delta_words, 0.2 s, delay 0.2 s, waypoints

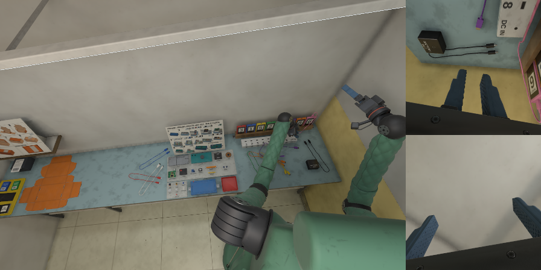R 563 685 577, -27 13 95, -74 -66 -12, 110. L 522 1224 688, 56 82 -11, 19 0 98, 22. Base. Camera 1422, -10 85 51, 99 11 0

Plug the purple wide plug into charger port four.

R right 0 L down 37 away 1 open 4 B500500500
